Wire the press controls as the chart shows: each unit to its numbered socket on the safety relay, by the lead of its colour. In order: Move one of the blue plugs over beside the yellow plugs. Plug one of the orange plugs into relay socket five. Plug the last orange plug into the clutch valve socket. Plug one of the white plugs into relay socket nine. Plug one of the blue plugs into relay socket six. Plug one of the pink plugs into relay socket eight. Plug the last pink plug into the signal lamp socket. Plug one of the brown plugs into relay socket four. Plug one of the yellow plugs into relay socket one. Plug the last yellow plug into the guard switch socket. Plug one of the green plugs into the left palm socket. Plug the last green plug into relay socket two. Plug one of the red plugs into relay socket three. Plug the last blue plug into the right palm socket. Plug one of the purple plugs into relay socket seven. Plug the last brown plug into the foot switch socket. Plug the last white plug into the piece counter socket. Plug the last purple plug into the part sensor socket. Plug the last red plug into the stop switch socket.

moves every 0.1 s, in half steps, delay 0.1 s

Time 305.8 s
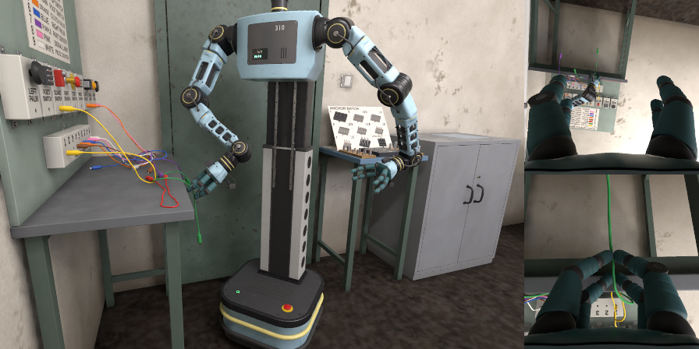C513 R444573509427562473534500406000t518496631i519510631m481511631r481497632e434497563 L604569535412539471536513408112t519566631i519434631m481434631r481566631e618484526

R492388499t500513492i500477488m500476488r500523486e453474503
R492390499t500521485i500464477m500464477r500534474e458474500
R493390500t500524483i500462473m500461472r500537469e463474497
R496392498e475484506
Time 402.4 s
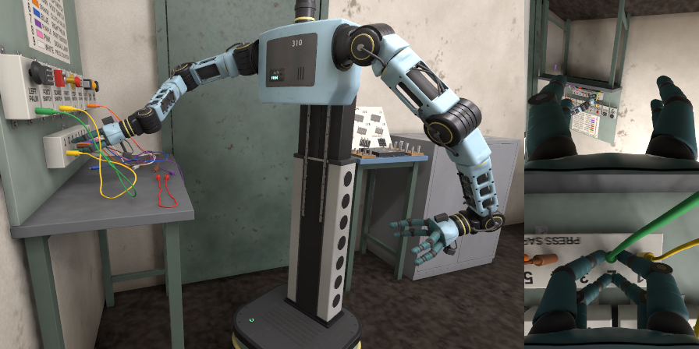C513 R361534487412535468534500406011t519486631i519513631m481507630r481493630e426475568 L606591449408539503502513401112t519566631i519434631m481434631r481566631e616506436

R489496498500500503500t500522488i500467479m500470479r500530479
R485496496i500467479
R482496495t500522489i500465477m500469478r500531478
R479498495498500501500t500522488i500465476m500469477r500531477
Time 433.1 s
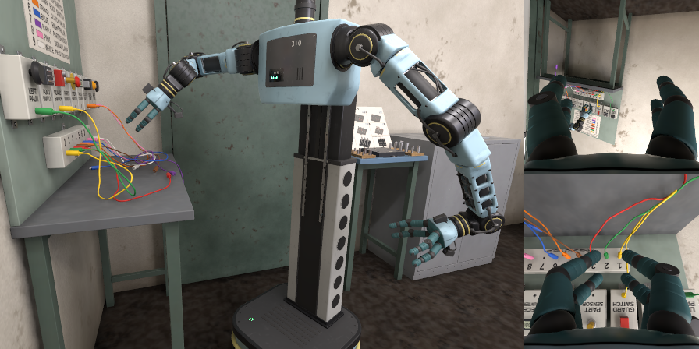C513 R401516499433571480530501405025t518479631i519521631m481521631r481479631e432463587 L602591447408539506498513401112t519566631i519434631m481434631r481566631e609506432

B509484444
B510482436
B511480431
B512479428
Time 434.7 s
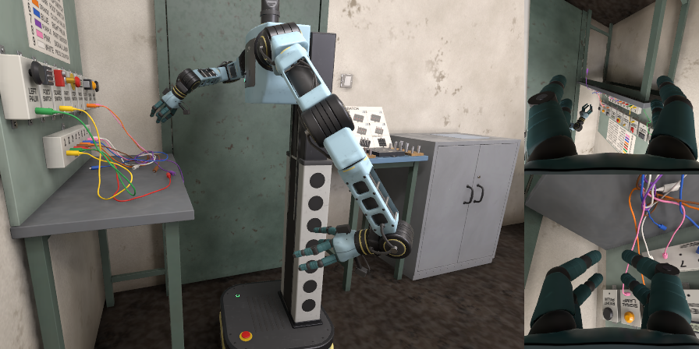C513 R391516585432572516477500403025t518479631i519521631m481521631r481479631e462463644 L538591438424539552448512415112t519566631i519434631m481434631r481566631e539506421

hold
hold
hold
R519522482501502502500
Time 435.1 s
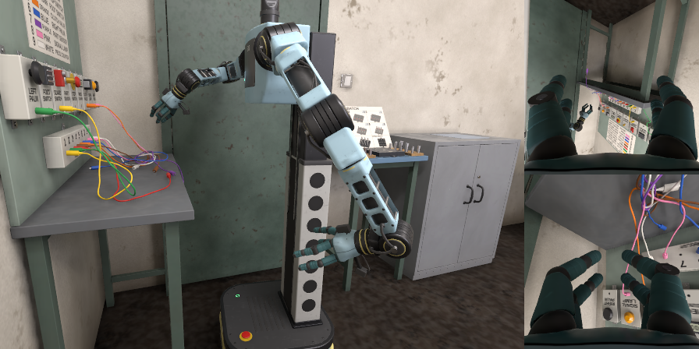C513 R390516586432572516477500403025t518479631i519521631m481521631r481479631e462463644 L537591438424539552448512415112t519566631i519434631m481434631r481566631e539506421

R533544464500506503500
R544562452501508504500
R542566448501508504500
R535564453500508503500
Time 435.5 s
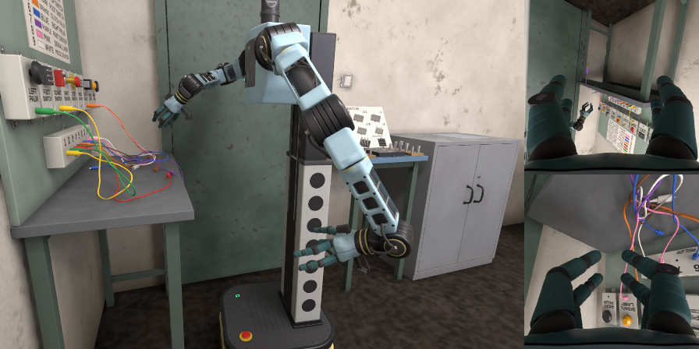C513 R395522580432571518475500403025t518479631i519521631m481521631r481479631e457466641 L538591438424539552448512415112t519566631i519434631m481434631r481566631e539506421

R526562460500506503500
R514560468500506500500
R505556472500506500500
R500538483
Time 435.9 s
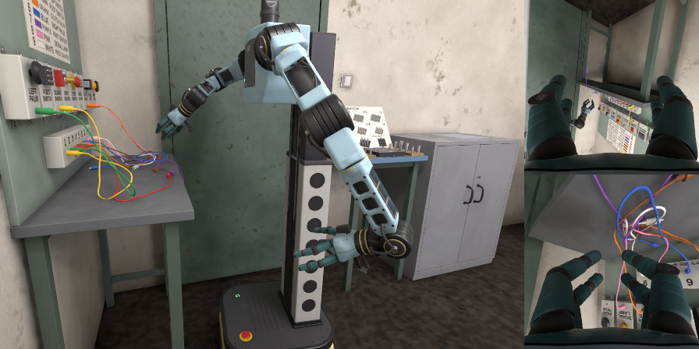C513 R400534573431569522470500405025t518479631i519521631m481521631r481479631e448474634 L537591438424539552448513415112t519566631i519434631m481434631r481566631e539506421

hold
R502504499
hold
hold
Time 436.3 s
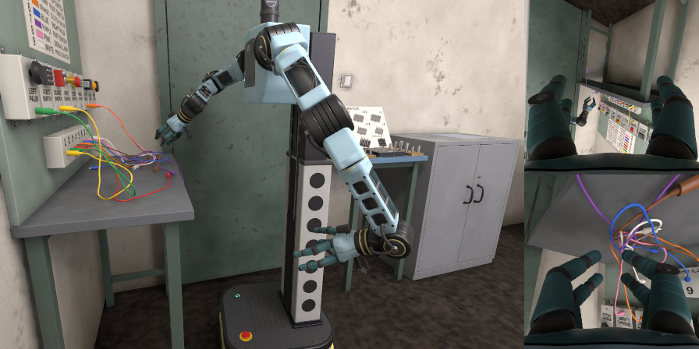C513 R400538570431569523469500405025t518479631i519521631m481521631r481479631e445477630 L537591438424539552448513415112t519566631i519434631m481434631r481566631e539506421

R495514503501500504500
R487530506504500509500e493510490
R486538508504500512500e490512485
R489538505504500512500e492518486
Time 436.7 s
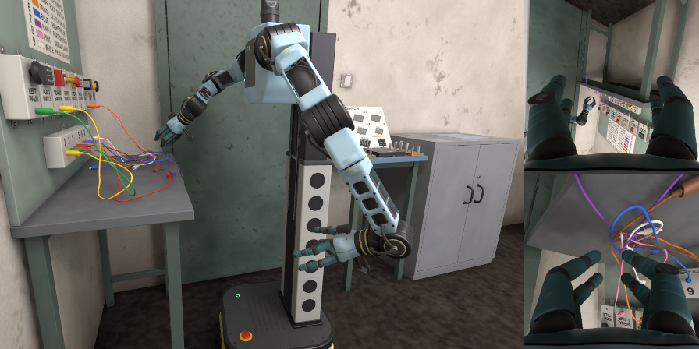C513 R399541571430567523468500405025t518479631i519521631m481521631r481479631e445478630 L537591438424539552448513415112t519566631i519434631m481434631r481566631e539506421

R492534503502500510500e495518489
R498530501
R501518502501498504500
R501508502
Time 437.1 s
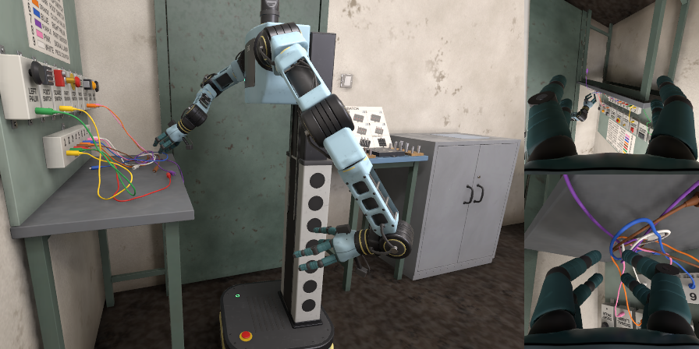C513 R397547571426562525468500405025t518479631i519521631m481521631r481479631e443481627 L537591438424539552448513415112t519566631i519434631m481434631r481566631e539506421

hold
hold
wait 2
Rt500505500i500496500m500495500r500505500
hold
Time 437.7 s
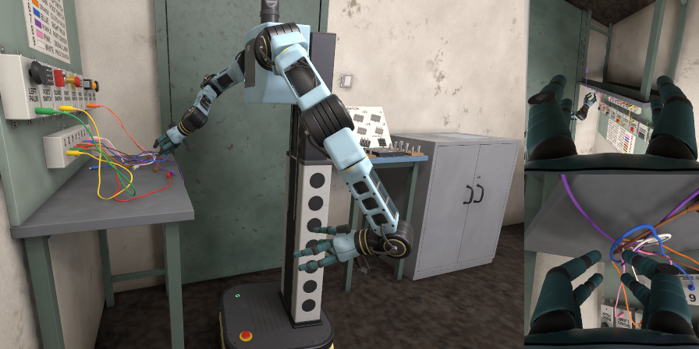C513 R397548572425562524469500405025t518479631i519521631m481521631r481479631e444481627 L537591438424539552448513415112t519566631i519434631m481434631r481566631e539506421

R501500502500502500500m500495500r500505500
Rt500505500i500496500m500495500r500505500
Rt500505500i500496500m500495500r500505500
Ri500496500m500495500r500505500
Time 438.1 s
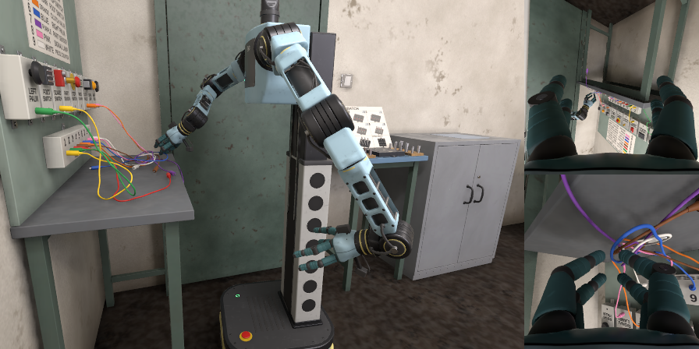C513 R397548572425562525468500405015t518486631i519516631m481515631r481485631e443481627 L537591438424539552448513415112t519566631i519434631m481434631r481566631e539506421

Rt500505500i500496500m500495500r500505500
Rt500505500i500496500m500495500r500505500
Rt500505500i500496500m500495500r500505500
Rt500505500i500496500m500495500r500505500
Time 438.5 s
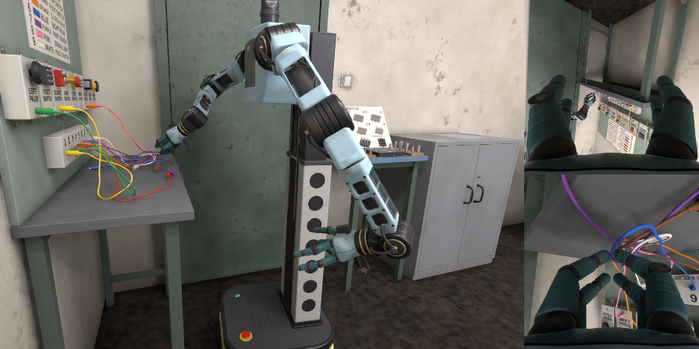C513 R397548572425562525468500405004t518492631i519512631m481509631r481491631e443481627 L537591438424539552448513415112t519566631i519434631m481434631r481566631e539506421

Rt500505500i500496500m500495500r500505500
Rt500506500i500495500m500494500r500506500
Rt500506499m500494499r500506499
R500500500t500503499i500497499m500496499r500504499
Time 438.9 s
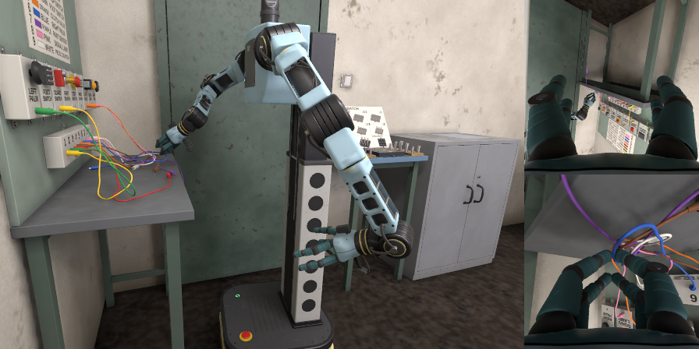C513 R397548572425562525468500405002t518494633i519512632m481507632r481494633e443481627 L537591438424539552448513415112t519566631i519434631m481434631r481566631e539506421

Rt500514493i500480491m500481490r500519490
Rt500523486i500467480m500468478r500532478
Rt500530480i500459470m500460468r500540468
R501500502r500539468
hold
